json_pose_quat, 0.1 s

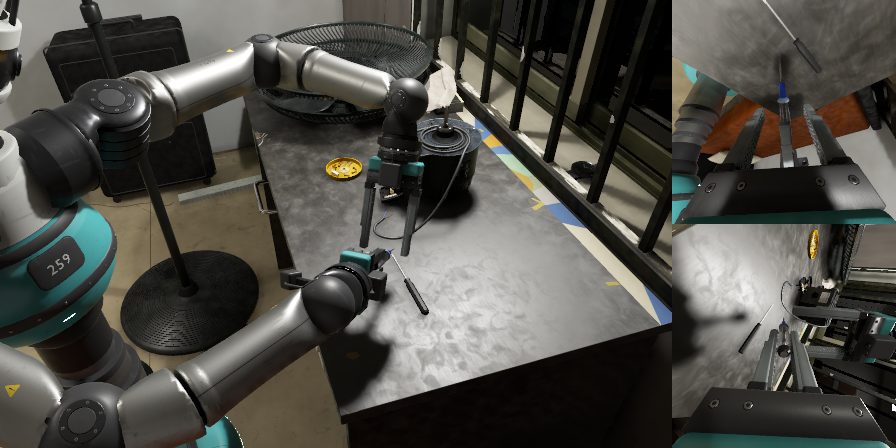R 367 312 119, -13 86 -49, -8 48 87, 16. L 362 349 123, 8 -49 -87, 99 16 1, 57. Camera 635 -219 698, -41 65 -64, 87 50 -6
{"right": {"position": [0.367, 0.312, 0.119], "rotation": [0.037, 0.068, -0.861, -0.503], "gripper": 0.016}, "left": {"position": [0.362, 0.349, 0.123], "rotation": [0.199, 0.627, 0.734, -0.166], "gripper": 0.057}}

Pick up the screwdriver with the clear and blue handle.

{"right": {"rotation": [0.037, 0.063, -0.863, -0.500], "gripper": 0.000}, "left": {"position": [0.348, 0.372, 0.133], "rotation": [0.211, 0.663, 0.711, -0.103], "gripper": 0.079}}
